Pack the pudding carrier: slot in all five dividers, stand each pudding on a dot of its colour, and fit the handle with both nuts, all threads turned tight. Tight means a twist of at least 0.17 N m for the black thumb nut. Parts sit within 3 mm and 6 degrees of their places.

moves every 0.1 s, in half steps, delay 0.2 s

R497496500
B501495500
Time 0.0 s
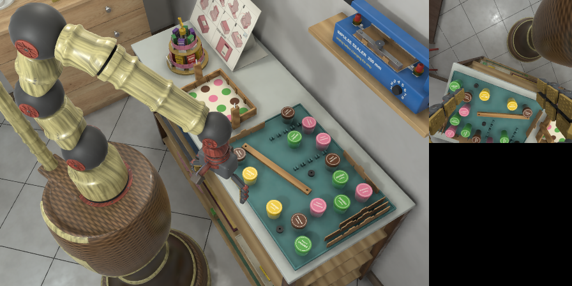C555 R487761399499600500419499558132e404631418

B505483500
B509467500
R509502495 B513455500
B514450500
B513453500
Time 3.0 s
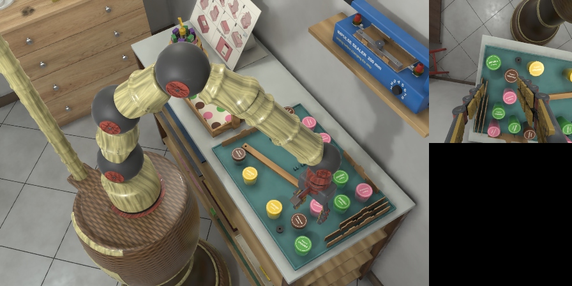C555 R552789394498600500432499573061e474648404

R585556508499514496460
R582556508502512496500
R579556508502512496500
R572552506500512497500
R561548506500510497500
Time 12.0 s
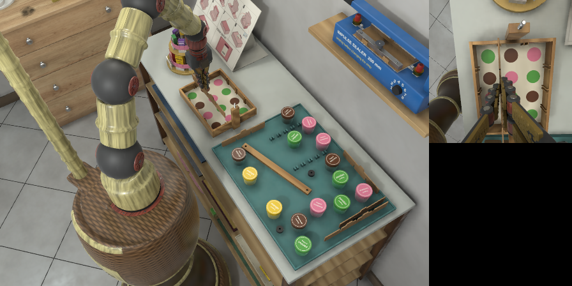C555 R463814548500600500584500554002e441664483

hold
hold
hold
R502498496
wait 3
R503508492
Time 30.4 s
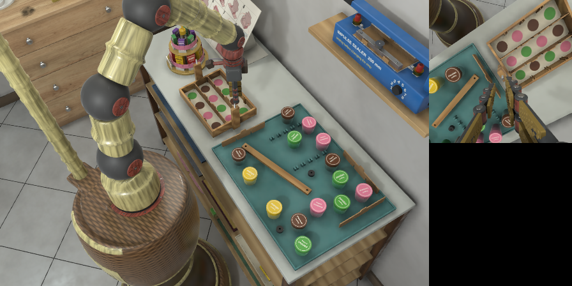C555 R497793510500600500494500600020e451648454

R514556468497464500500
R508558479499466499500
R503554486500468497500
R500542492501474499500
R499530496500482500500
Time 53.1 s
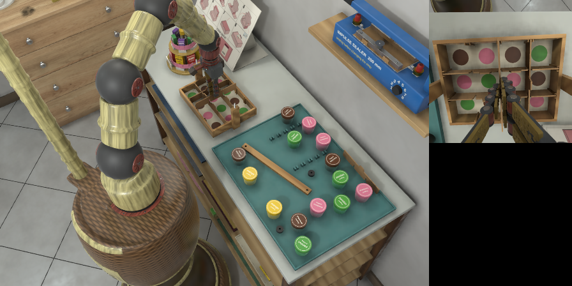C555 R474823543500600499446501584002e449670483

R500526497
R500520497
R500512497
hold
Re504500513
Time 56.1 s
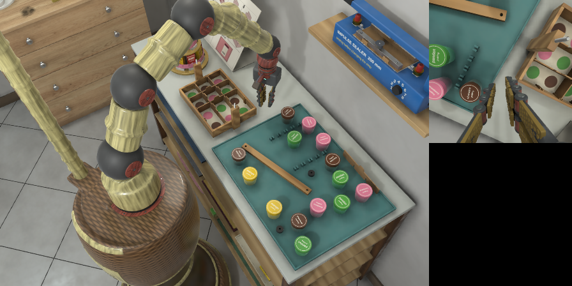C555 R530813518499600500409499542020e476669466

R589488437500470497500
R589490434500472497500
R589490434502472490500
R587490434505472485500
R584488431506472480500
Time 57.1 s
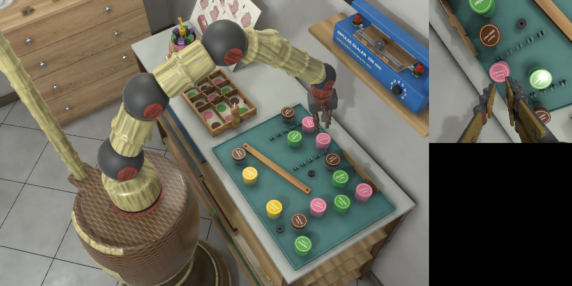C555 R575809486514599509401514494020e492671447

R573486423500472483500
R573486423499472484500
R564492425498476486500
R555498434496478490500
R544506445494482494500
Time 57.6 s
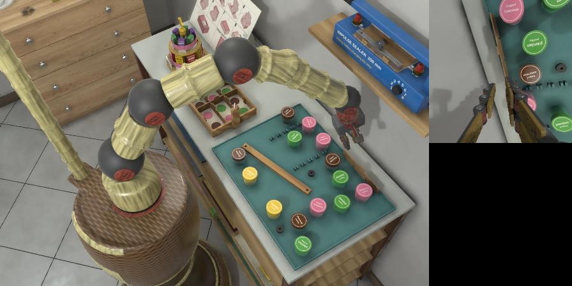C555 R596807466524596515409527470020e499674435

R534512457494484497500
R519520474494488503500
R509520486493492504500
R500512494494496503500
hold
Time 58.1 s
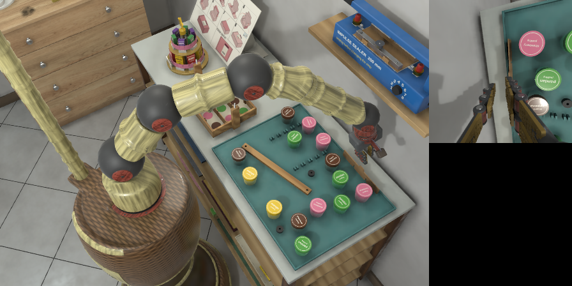C555 R606812455522596514415526455020e507682429

R496494498500500500500
hold
hold
hold
hold
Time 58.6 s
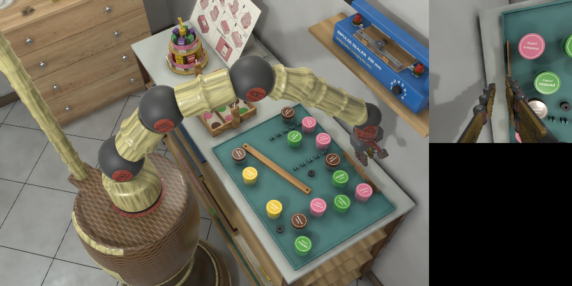C555 R606812454522597513415525454020e507683429

R496494501
R494494503
hold
hold
hold
R497516494496500507500
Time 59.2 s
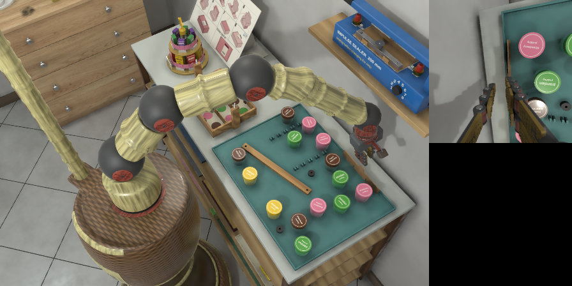C555 R606812455522597513415525454020e507683429

R497536491490498515500
R500552494487498524500
R500552497484500526500
R497550497487500521500
R496544498491500514500
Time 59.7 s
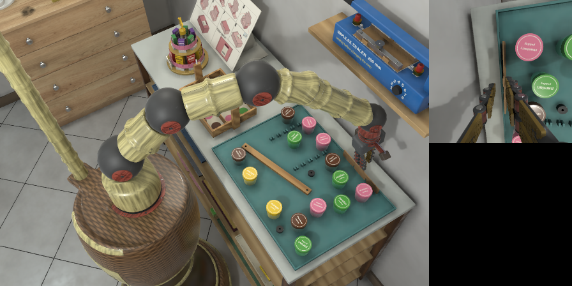C555 R606821454509599506413511452020e515695432

R496532498
R496522498
R497508500
R497502500500500500500
hold
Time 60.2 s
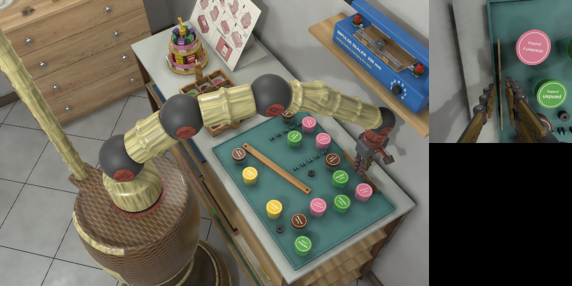C555 R606830454500600500413500452020e519704434

R497496500500500500480
hold
hold
hold
hold
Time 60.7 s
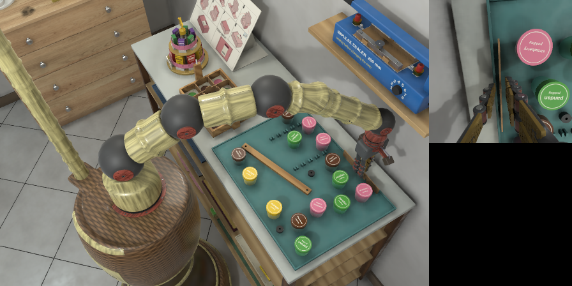C555 R607831454500600500413500452020e519705434

hold
hold
hold
hold
hold
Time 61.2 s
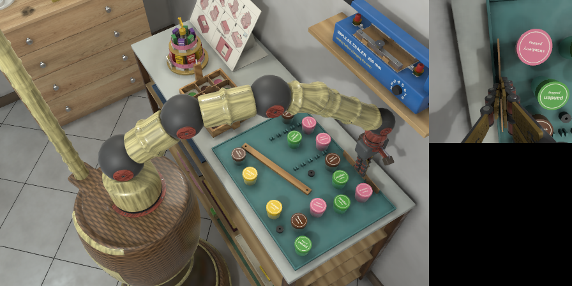C555 R606831454500600500413500452002e519705434

R497474500
R497454500501500499500
R494438503507506487500
R484440507513512479500
R466434519515518478500
R447430531513522482500
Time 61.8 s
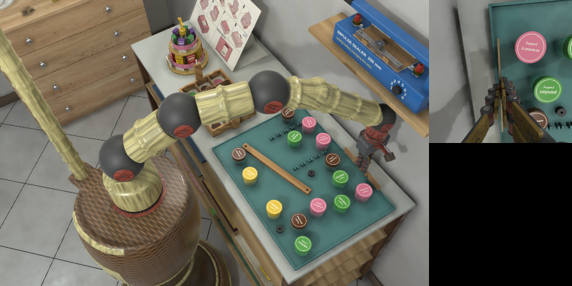C555 R606823454506600503411507454002e514693432

R430436545510524490500
R417446554507526499500
R411458557504526507500
R408462557501526513500
R405468557497526517500
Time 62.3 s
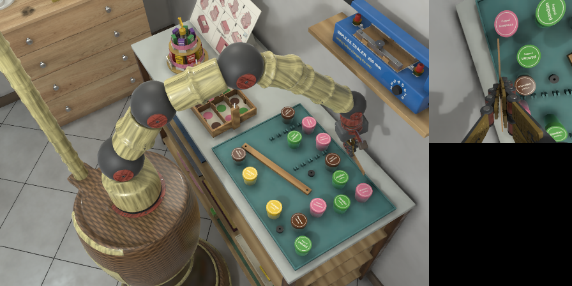C555 R592809463518598510406521473002e500675434

R402470557494528520500
R404470558492528521500
R404470558492526521500
R405470557494526517500
R405470557498528510500
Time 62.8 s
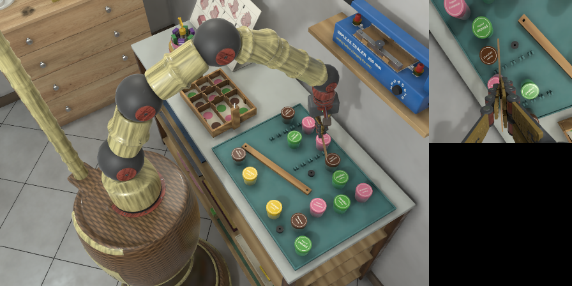C555 R568801478508600504400508497002e488664442

R402468557500528506500
R402470557500528503500
R405470560500528503500
R406470561500528503500
R405470560500526503500
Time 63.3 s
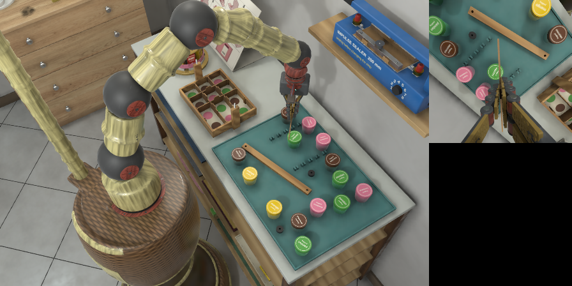C555 R543794492501600500402501521002e474656448

R404470558501526501500
R407470558501528501500
R407474558501528501500
R405482560500526503500
R405494560500526503500
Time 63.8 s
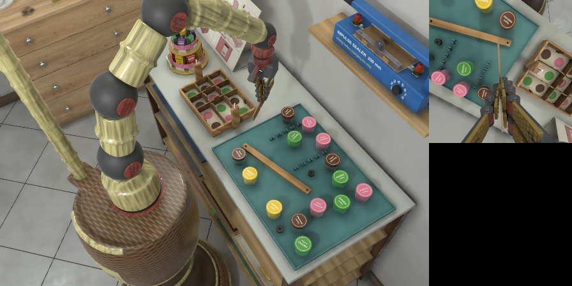C555 R518786508501600500411501545002e459649451

R407512558500528503500
R411532554501528501500
R424558548501528501500
R440576538503526503500
R458586526503524503500
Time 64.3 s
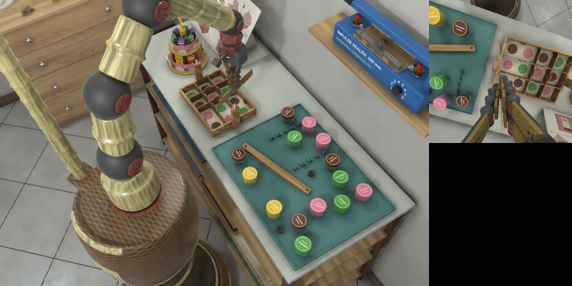C555 R494788523501600499424501565002e449649458

R476586515501524501500
R487576507501520501500
R493564501503516500500
R497548500501512499500
R499536499501510499500
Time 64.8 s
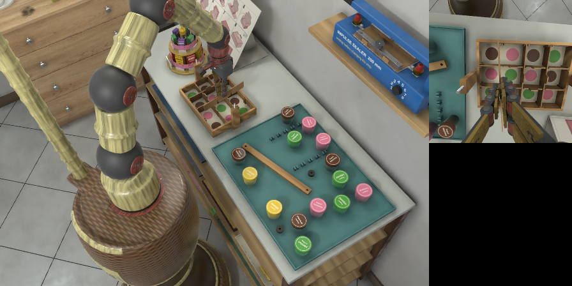C555 R483809529500600499440501580002e450659470

R500520500
R500506497
hold
hold
hold
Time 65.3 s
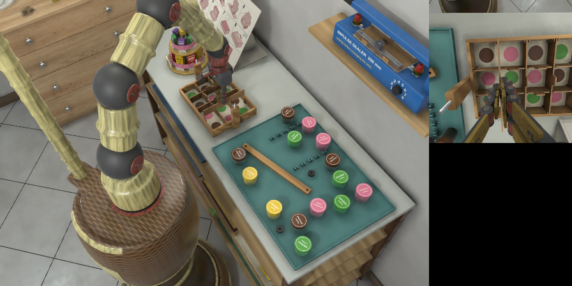C555 R483818530501600500446500584002e452664474

hold
R504496496
hold
hold
hold
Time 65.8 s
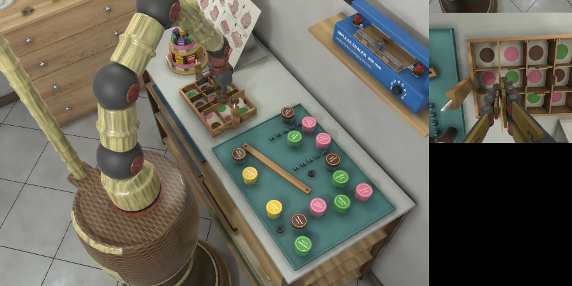C555 R483818529501600500446500584002e452664474

hold
R500510497
R500524497
R500534497
R500532497
R500530497
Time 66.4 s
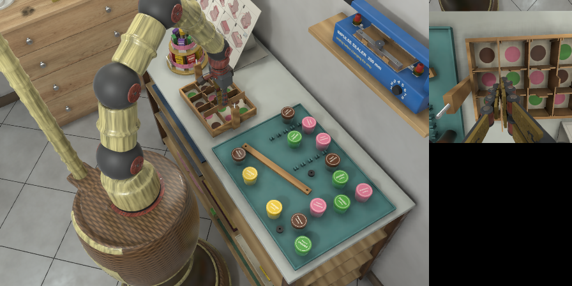C555 R483821529500600500446500584002e453665475

R500528497
R500526497
R500522497
R500512497
hold
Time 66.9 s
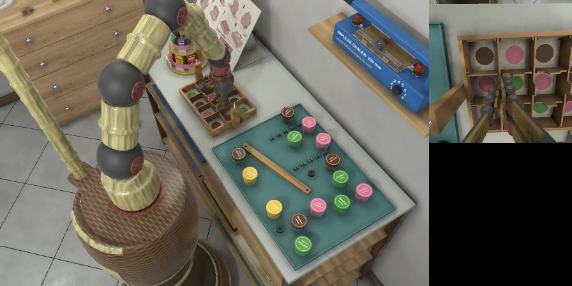C555 R483830529500600500446500584002e455671479

hold
R500500497500500500510
R500500497500500500509
hold
hold
hold
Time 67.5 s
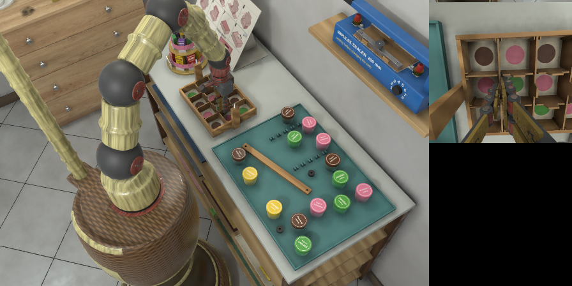C555 R483831529500600500446500584007e456672480

R500494497
R500484497
R500464497
R493442493500498500540
R478428480500494500540
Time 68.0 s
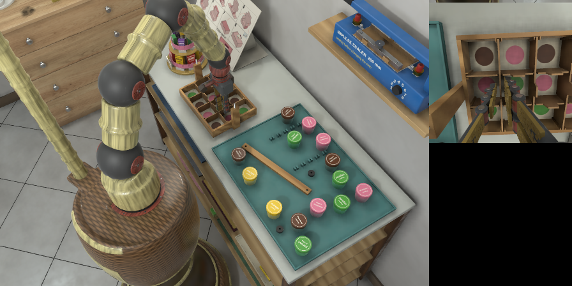C555 R483829529500600500446500584015e456672480

R457430464500488500540
R436444445500484500540
R428460425499482501540
R433468412499482501540
R454476403499482501540
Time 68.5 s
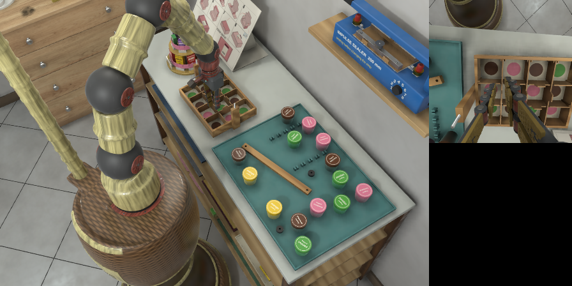C555 R473814521501600501438500579020e447658469

R486484395499480501540
R523490393499480501500
R554496400499482501500
R574498413497482500500
R587498423497482500500
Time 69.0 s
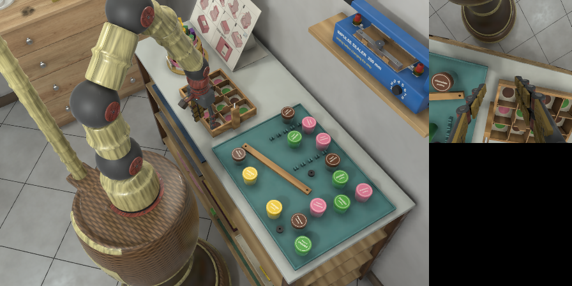C555 R469809495500600501426500567063e442649453

R587500432499484499500
R582504436499484499500
R571508444497486497500
R556514452497488497500
R539520466499492499500
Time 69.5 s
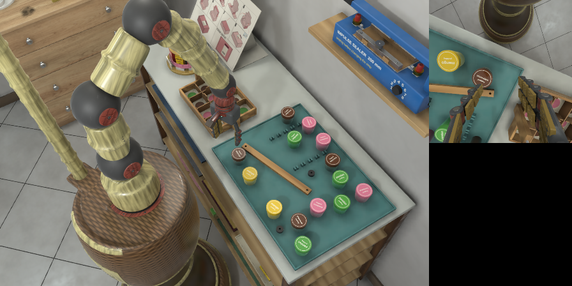C555 R490810477499600501416499555072e452648444

R525524479499494499500
R510520490499496499500
R502510496
hold
hold
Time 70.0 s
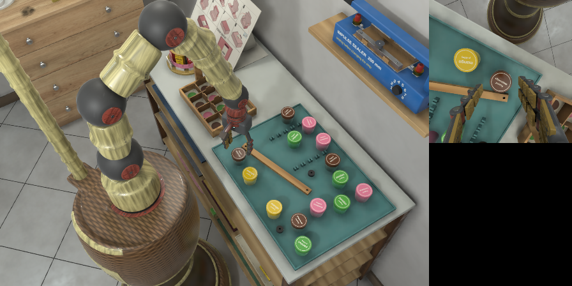C555 R497816471500600500413499549072e460652443

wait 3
R499498499
hold
hold
R497512500
R496528501
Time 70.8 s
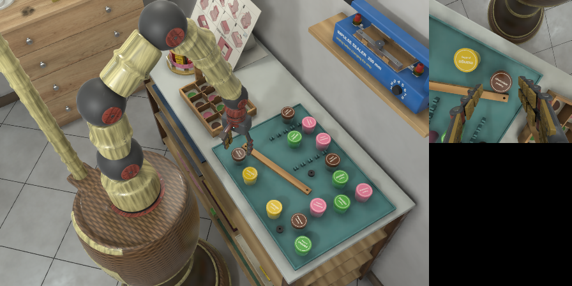C555 R497816471500600500413500549072e460653443

R497536500
R500532500
R497526497
R497518497
R499508499
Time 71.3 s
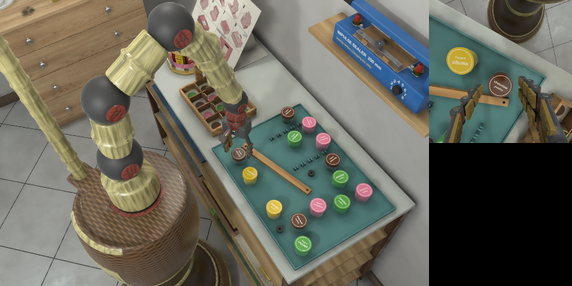C555 R497823472500600500413500549072e464657447

hold
hold
R499496499500500500477
hold
hold
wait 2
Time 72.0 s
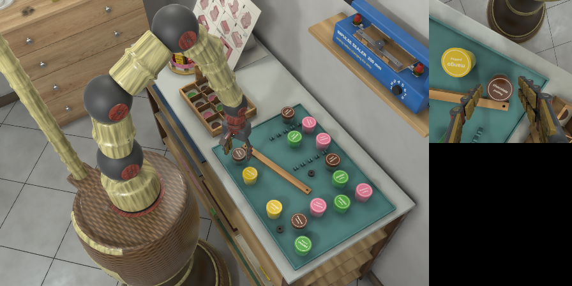C555 R497826471500600500413500549072e466659448

hold
hold
hold
hold
hold
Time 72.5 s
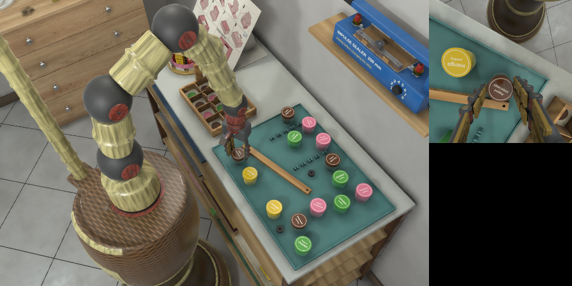C555 R497826471500600500413500549052e466659448

R499476499
R497454500500498500500
R487432512501492499500
R471428528500486500500
R452434551500482500500
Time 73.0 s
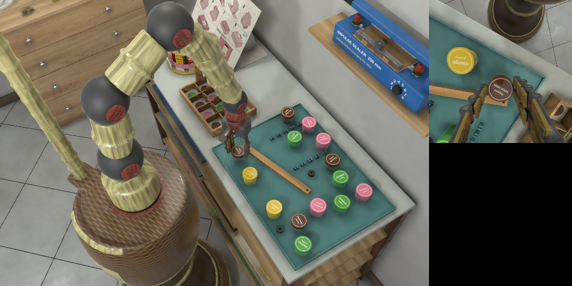C555 R496820472500600500413500548052e463656446

R437450571499480501500
R434466585500480500500
R435476592501480501500
R438484595503480503500
R442488596503480503500
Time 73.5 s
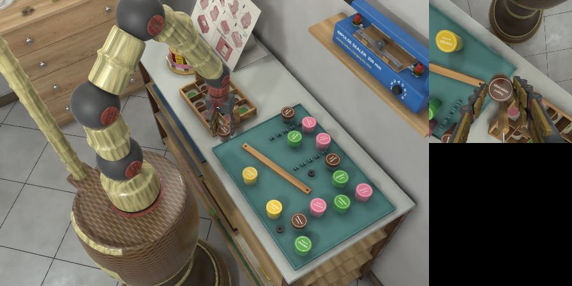C555 R483807488501600499406502534052e448648446

R448492599501480501500
R452494601501480501500
R459494605501478501500
R465492605501478501500
R472492607501480501500
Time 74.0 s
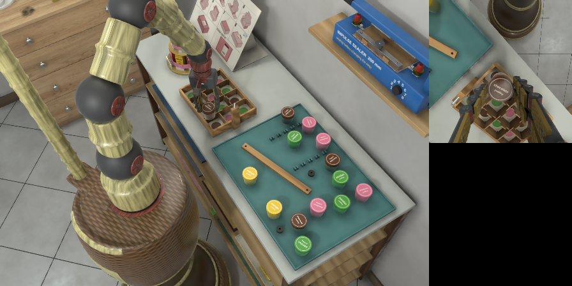C555 R468805517501600499401501514052e441650461

R477492610504480502500
R483494610504480502500
R489494607501480501500
R495496599501482501500
R499500589503484500500
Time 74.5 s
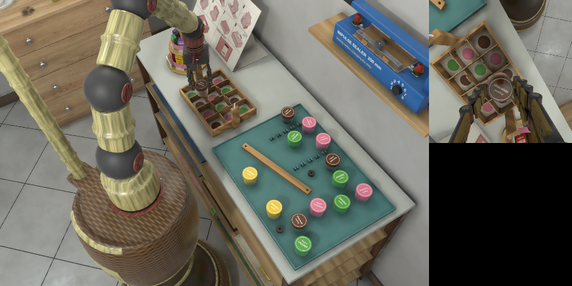C555 R462804542500600499400500498052e439656473

R501508571503486500500
R501512554503488500500
R502520531503492500500
R502520517501494499500
R501512504
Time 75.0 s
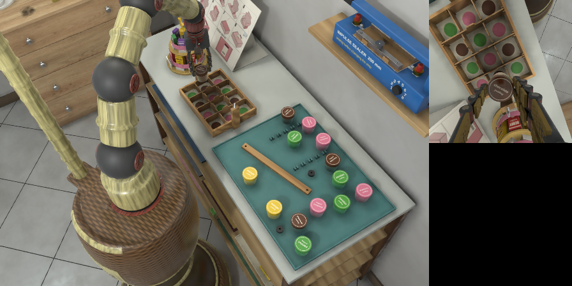C555 R461806563500600499401500484052e439666486

hold
hold
hold
R500496497
hold
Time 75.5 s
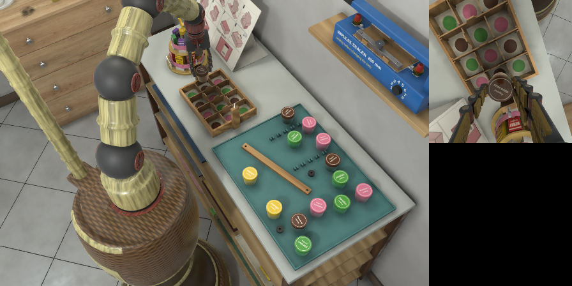C555 R461809564500600500402500483052e440669488

R501504499
R503518497
R504534496
R502544496
R500548497
R500542497
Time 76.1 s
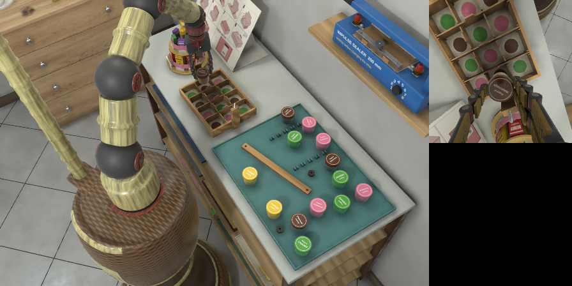C555 R462815564500600500402500483052e441673491

R502532496
R500520497
R500510497501500501510
R500502497501500501508
hold
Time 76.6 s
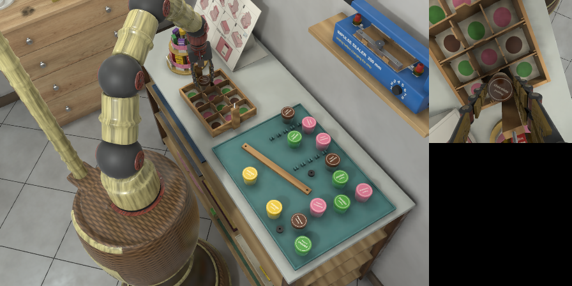C555 R462824564500600500402500483052e442678494

R500496497
hold
hold
hold
hold
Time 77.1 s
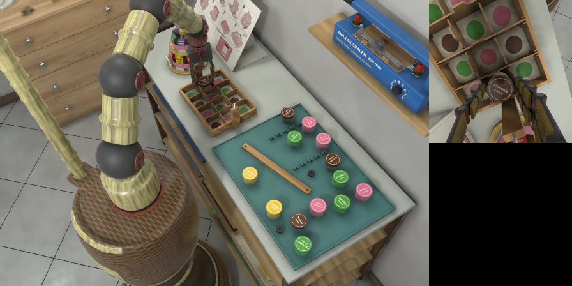C555 R462825564500600500402500483060e442678495

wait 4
R502496496
hold
hold
hold
R500474497
R506454494500500500512
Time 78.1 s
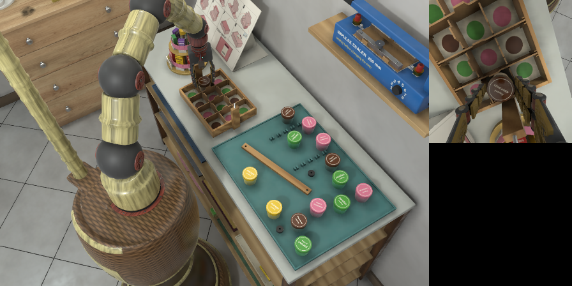C555 R462825564500600500402500483060e442678494

R531448487
R562460472
R587470461500502500500
R599478456
R598484449
